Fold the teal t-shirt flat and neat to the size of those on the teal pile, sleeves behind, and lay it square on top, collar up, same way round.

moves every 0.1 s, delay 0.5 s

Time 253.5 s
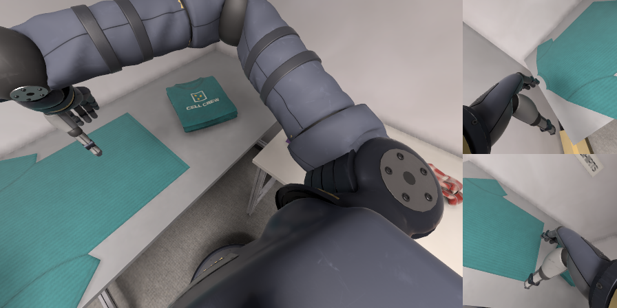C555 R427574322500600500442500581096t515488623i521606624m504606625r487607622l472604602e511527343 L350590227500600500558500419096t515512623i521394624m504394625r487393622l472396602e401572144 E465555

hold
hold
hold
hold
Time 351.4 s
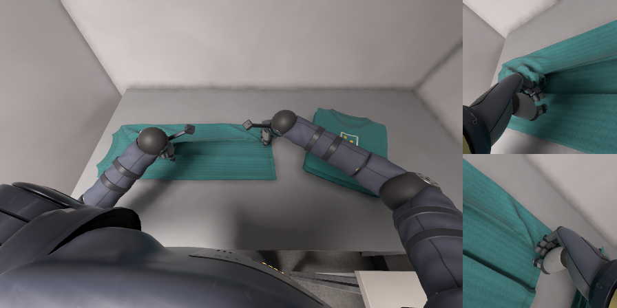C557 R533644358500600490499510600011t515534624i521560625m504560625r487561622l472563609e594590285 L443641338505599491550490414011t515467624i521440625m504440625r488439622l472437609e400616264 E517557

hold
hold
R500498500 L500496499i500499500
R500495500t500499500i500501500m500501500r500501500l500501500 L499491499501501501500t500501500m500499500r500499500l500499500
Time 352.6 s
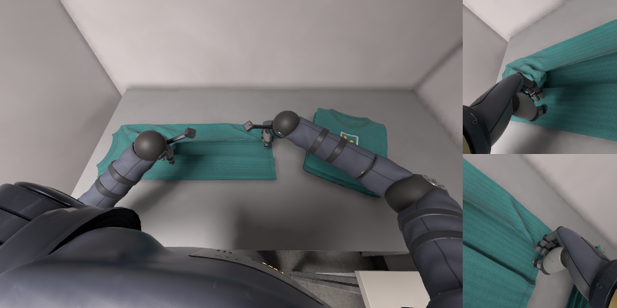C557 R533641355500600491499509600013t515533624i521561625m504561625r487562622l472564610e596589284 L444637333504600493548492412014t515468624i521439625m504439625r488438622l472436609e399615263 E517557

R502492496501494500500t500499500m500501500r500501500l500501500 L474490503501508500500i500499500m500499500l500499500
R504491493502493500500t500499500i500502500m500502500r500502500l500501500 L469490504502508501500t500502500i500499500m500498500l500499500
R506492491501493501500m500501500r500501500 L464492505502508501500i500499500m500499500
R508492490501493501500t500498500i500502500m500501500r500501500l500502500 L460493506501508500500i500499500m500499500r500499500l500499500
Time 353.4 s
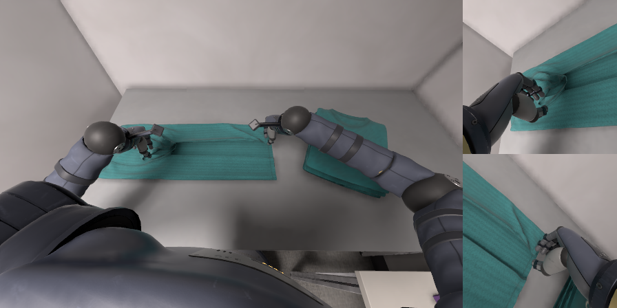C557 R534632354501600496491504599019t515530624i521564625m504564625r487565622l472566610e602585282 L429624333501600497528497404020t515471624i521436625m504436625r487435622l472433609e386604253 E517557

R506498492501496501500 L471499506500504500500
R504499494 L479500504501503501500
R502499497500499500500 L489500502
L497500501500500500500
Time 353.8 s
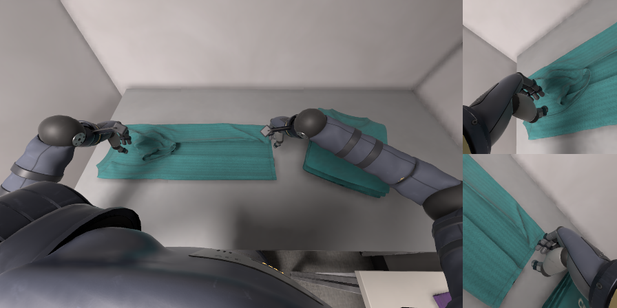C557 R539628348500600498479502598022t515528624i521566625m504565625r487566622l472568610e609584277 L407621337500600499515499401022t515472624i521435625m504434625r487434622l472432609e383599243 E517557

L500500500
hold
hold
hold
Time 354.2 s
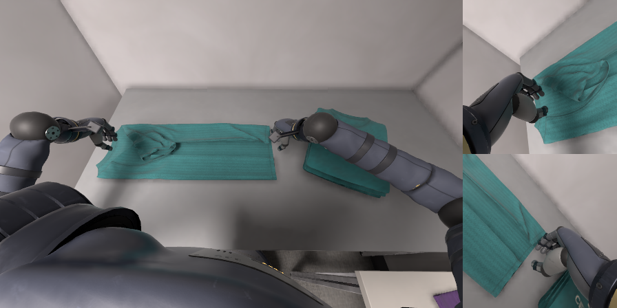C557 R541627345500600500474500597023t515528624i521566625m504566625r487567622l472569610e613583273 L395621339500600500509500400023t515472624i521434625m504434625r487433622l472431609e381596240 E517557

L505502501l500501500
L509504502499499500500i500501500r500501500
L514506503498499500500t501496499i500503499m500501499
L518508504498499500500t500498500i500503500m500503500r500503500l500502500
L521510505497499500500t501494499i500503499m500502500
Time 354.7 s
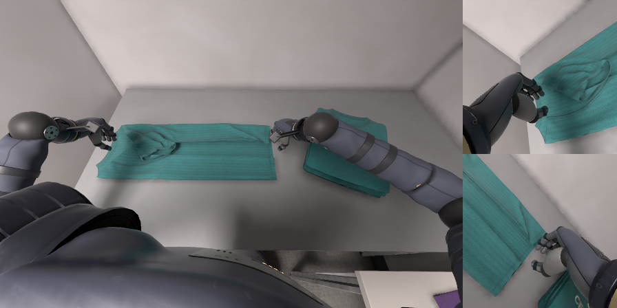C557 R541627345500600500474500596023t515528624i521566625m504566625r487567622l472569610e613583273 L395621339500600500509500400023t515472624i521434625m504434625r487433622l472431609e381596240 E517557

L524512505497499500500t500500501i500502501m500502501r500503500l500503500
L523512506497498500500t500496499i500503499m500501499
L520512505496498499500t501488496i499507498m500504498r500503500l501503500
L515512504496498499500t500501500i500501500m500501500
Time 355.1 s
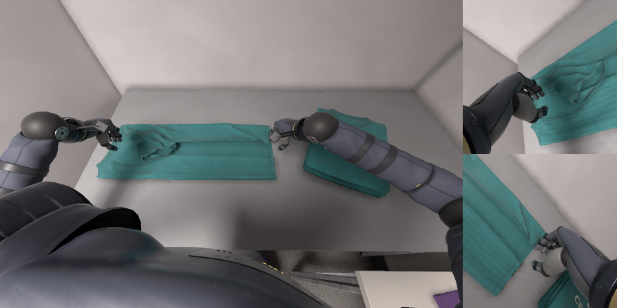C557 R541627345500600500474500597023t515528624i521566625m504566625r487567622l472569610e613583273 L400623340500600498510498401020t515471624i521436625m504435625r487434622l472432609e381596242 E517557

L512512503497498500500t501493498i500504499m500502500
L509512502t502486495i500508497m500504499l500501500
L507512501499500500500t500503501i500499500m500499500
L506512501499500499500t500497500i500502500m500502500
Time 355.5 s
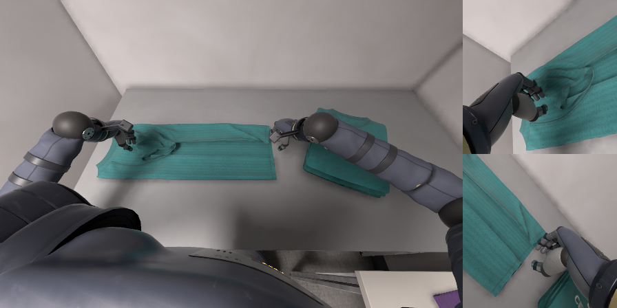C557 R541627345500600500474500597023t515528624i521566625m504566625r487567622l472569610e613583273 L410628342500600493513493401014t515467623i521439625m504437625r487437622l472435609e380597249 E517557

L504511501499500499500t499512504i500493502m500497501
L503512501t500499500i500499500m500501500
L503512501499500500500t499507502i500496501m500499501
L503510500i500499501
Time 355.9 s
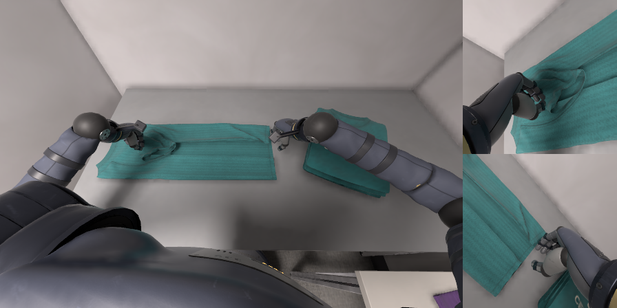C557 R541627345500600500474500597023t515528624i521566625m504566625r487567622l472569610e613583273 L414633343501599489515489402001t516459621i521444623m504440624r487439622l473437609e381598254 E517557

R501500500 L502507500499500500500e500499501
L501506500e499498501
L500504500
L500502499
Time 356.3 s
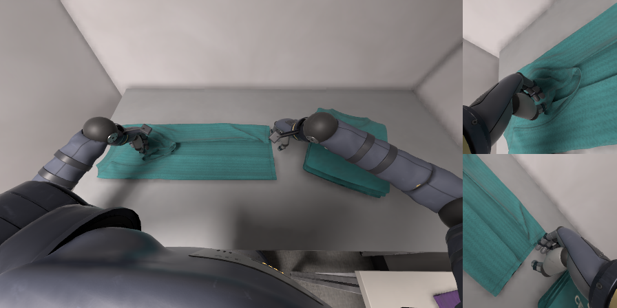C557 R541627345500600500474500597023t515528624i521566625m504566625r487567622l472569610e613583273 L416639344502599488515487402007t516463623i521441624m504440624r487439622l473437609e382599255 E517557

L500500497
L500500496
L499500494
L499500493
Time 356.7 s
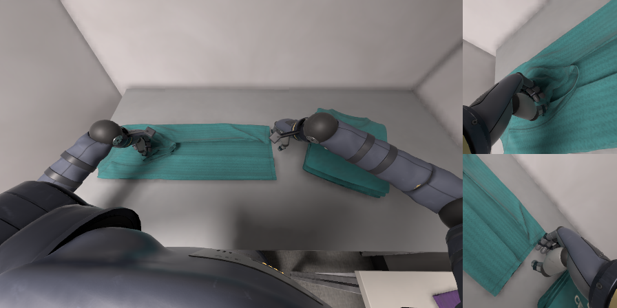C557 R541627345500600500474500596023t515528624i521566625m504566625r487567622l472569610e613583273 L417643344502599486515486402012t515467624i521440625m504439625r487439622l473437609e382600256 E517557

L500500492
L500500491
L499500491
L499500492
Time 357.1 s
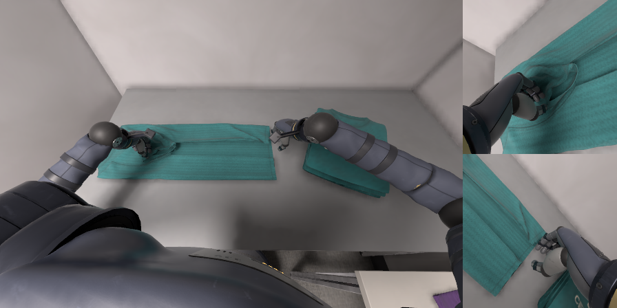C557 R541627345500600500474500597023t515528624i521566625m504566625r487567622l472569610e613583273 L417643343502599486515486402012t515467624i521440625m504439625r487439622l473437609e382600254 E517557

L500501491
L500501491
L500500491
L500500493
